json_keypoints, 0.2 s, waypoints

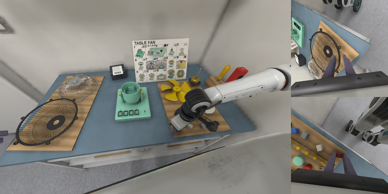R 287 -231 27, 0 0 -100, -32 95 0, 28. L 446 549 98, 27 -47 -84, -41 73 -54, 29. Base. Head -15 50. Camera 144 -21 533, 62 -17 -76, -27 -96 0
{"right": {"points": [286.9, -231.7, 147.3, 294.3, -253.9, 27.2, 279.0, -208.6, 27.4]}, "left": {"points": [413.8, 606.0, 198.8, 436.0, 567.4, 84.7, 456.4, 531.2, 111.6]}, "base": [0.0, 0.0, 0.000], "head": [-0.270, 0.869]}

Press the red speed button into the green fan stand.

{"right": {"points": [291.8, -224.8, 156.3, 296.4, -238.8, 36.3, 287.1, -209.9, 36.4]}, "left": {"points": [414.5, 605.8, 199.4, 436.4, 567.3, 85.2, 456.6, 530.9, 112.1]}, "base": [-0.6, 0.1, 0.000], "head": [-0.268, 0.868]}
